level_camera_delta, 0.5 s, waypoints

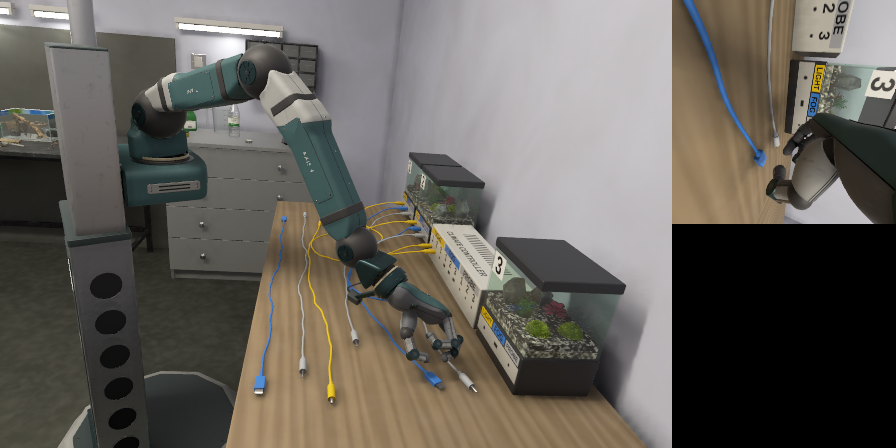R 201 456 593, 15 63 -76, 98 1 20, 9, tips 18 30 107, 17 65 108, 6 43 74. Base. Camera 491, 3 35 94, 100 -8 0

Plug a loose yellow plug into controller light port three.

R499505495499500499505t500496500i500504500m500500500 B500500500
